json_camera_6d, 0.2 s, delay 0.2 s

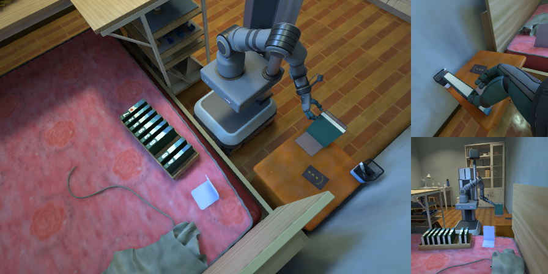R 527 -111 949, 84 47 27, -47 88 -6, 28, tips 13 19 104, 17 59 105, 3 59 105. Base. Camera 1135, -8 -39 -92
{"arm": {"position": [0.527, -0.111, 0.949], "rotation": [0.264, 0.073, -0.962, -0.469, 0.881, -0.062], "gripper": 0.028, "thumb": [0.013, 0.019, 0.104], "index": [0.017, 0.059, 0.105], "middle": [0.003, 0.059, 0.105]}, "base": [0.000, 0.000, 0.000]}

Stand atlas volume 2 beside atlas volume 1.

{"arm": {"position": [0.502, -0.119, 0.917], "rotation": [0.252, 0.092, -0.963, -0.500, 0.865, -0.049], "gripper": 0.028, "thumb": [0.012, 0.019, 0.104], "index": [0.018, 0.059, 0.105], "middle": [0.003, 0.060, 0.106]}, "base": [0.000, 0.000, 0.000]}
